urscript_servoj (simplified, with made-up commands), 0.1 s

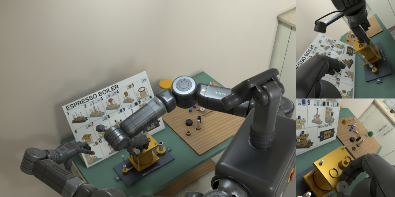R joints 93 -7 -104 64 85 -115 161, 477 0 156, 0 -4 -100, -4 -100 4, 20, tips 14 30 124, 24 66 125, 6 64 125, -10 43 56, -22 42 51. L joints 78 22 -44 31 102 -99 -88, 596 195 209, -4 -28 -96, 10 95 -28, 96, tips 15 12 123, 21 -106 124, 4 -106 125, -13 -107 122, -28 -104 102. Torso joints 291. Base. Camera -147 727 1281, 45 -60 -66, -83 -56 -6
right: servoj([1.6276, -0.1281, -1.8162, 1.1131, 1.4799, -2.0021, 2.8120])
right: rq_move(203)
right: set_thumb([0.014, 0.030, 0.124])
right: set_index([0.024, 0.066, 0.125])
right: set_middle([0.006, 0.064, 0.125])
right: set_ring([-0.010, 0.043, 0.056])
right: set_little([-0.022, 0.042, 0.051])
left: servoj([1.3556, 0.3842, -0.7693, 0.5340, 1.7825, -1.7233, -1.5294])
left: rq_move(0)
left: set_thumb([0.015, 0.012, 0.123])
left: set_index([0.021, -0.106, 0.124])
left: set_middle([0.004, -0.106, 0.125])
left: set_ring([-0.013, -0.107, 0.122])
left: set_little([-0.028, -0.104, 0.102])
set_torso([0.291])
set_base([0.000, 0.000, 0.0000])

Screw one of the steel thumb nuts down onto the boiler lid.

right: servoj([1.6489, -0.0172, -1.8164, 1.4224, 1.2516, -1.8926, 2.5144])
right: rq_move(193)
right: set_thumb([0.014, 0.028, 0.124])
right: set_index([0.024, 0.067, 0.125])
right: set_middle([0.006, 0.065, 0.125])
right: set_little([-0.021, 0.042, 0.051])
left: servoj([1.3536, 0.3848, -0.7694, 0.5361, 1.7825, -1.7222, -1.5290])
set_base([0.000, 0.000, -0.0001])
